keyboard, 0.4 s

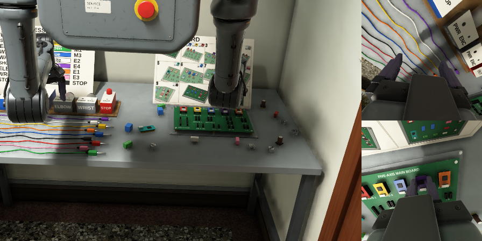R 216 656 1357, 0 100 9, 100 0 1, 26. L -442 594 1221, 0 100 0, 76 0 65, 94. Base. Camera 696, 3 47 88, 100 -5 0

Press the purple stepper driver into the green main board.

R> z15
